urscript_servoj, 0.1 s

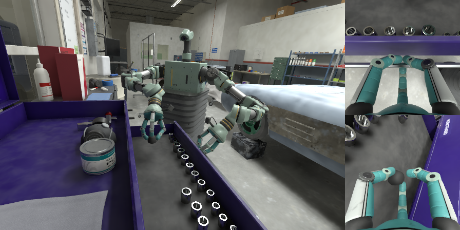R joints 84 3 -93 78 -156 63 -75, 667 148 107, 67 39 -63, 71 -59 39, 31, tips 0 -27 146, 16 9 144, -22 13 146. L joints 29 60 -26 100 -114 67 -105, 549 329 38, 51 -51 -69, -37 -86 36, 7, tips 0 10 146, 9 -4 144, -14 -7 147. Torso joints 333. Camera 1188 506 427, -84 -43 -33, -47 88 5
servoj([1.4650, 0.0546, -1.6181, 1.3651, -2.7197, 1.0960, -1.3172]) # right
rq_move(199) # right
set_thumb([0.000, -0.027, 0.146]) # right
set_index([0.016, 0.009, 0.144]) # right
set_middle([-0.022, 0.013, 0.146]) # right
servoj([0.5101, 1.0533, -0.4613, 1.7533, -1.9862, 1.1743, -1.8356]) # left
rq_move(242) # left
set_thumb([0.000, 0.010, 0.146]) # left
set_index([0.009, -0.004, 0.144]) # left
set_middle([-0.014, -0.007, 0.147]) # left
set_torso([0.333])

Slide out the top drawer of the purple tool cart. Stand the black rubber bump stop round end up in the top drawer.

servoj([1.3722, 0.0450, -1.6375, 1.3014, -2.7911, 1.0274, -1.2770]) # right
rq_move(226) # right
set_thumb([0.000, -0.023, 0.145]) # right
set_middle([-0.018, 0.007, 0.144]) # right
servoj([0.5085, 1.0582, -0.4585, 1.7541, -1.9833, 1.1746, -1.8379]) # left
rq_move(255) # left
set_thumb([0.000, 0.006, 0.144]) # left
set_index([0.007, -0.004, 0.143]) # left
set_middle([-0.006, -0.003, 0.143]) # left
